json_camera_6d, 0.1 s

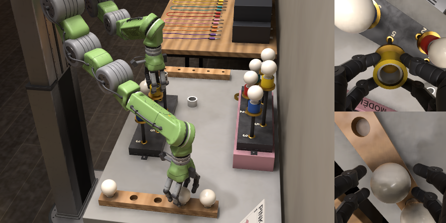R 49 275 1478, 4 83 56, 65 -45 61, 62, tips 18 -39 146, 18 39 147, -18 39 146, -18 -39 147. L -45 -93 1717, 3 83 56, -33 -52 79, 24, tips 19 20 146, 18 -20 146, -18 -20 146, -18 20 146. Base. Camera 1121, -4 -83 -56
{"right": {"position": [0.049, 0.275, 1.478], "rotation": [-0.759, -0.340, 0.555, 0.650, -0.448, 0.614], "gripper": 0.062, "thumb": [0.018, -0.039, 0.146], "index": [0.018, 0.039, 0.147], "middle": [-0.018, 0.039, 0.146], "ring": [-0.018, -0.039, 0.147]}, "left": {"position": [-0.045, -0.093, 1.717], "rotation": [-0.944, 0.211, -0.253, -0.328, -0.519, 0.790], "gripper": 0.024, "thumb": [0.019, 0.020, 0.146], "index": [0.018, -0.020, 0.146], "middle": [-0.018, -0.020, 0.146], "ring": [-0.018, 0.020, 0.146]}, "base": [0.000, 0.000, 0.000]}

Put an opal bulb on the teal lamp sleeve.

{"right": {"position": [0.050, 0.275, 1.478], "rotation": [-0.758, -0.340, 0.556, 0.651, -0.448, 0.613], "gripper": 0.062, "thumb": [0.018, -0.039, 0.146], "index": [0.018, 0.039, 0.147], "middle": [-0.018, 0.039, 0.147], "ring": [-0.018, -0.039, 0.147]}, "left": {"position": [-0.045, -0.090, 1.718], "rotation": [-0.944, 0.210, -0.253, -0.327, -0.517, 0.791], "gripper": 0.009, "thumb": [0.018, 0.010, 0.142], "index": [0.019, -0.006, 0.141], "middle": [-0.017, -0.006, 0.141], "ring": [-0.017, 0.006, 0.141]}, "base": [0.000, 0.000, 0.000]}
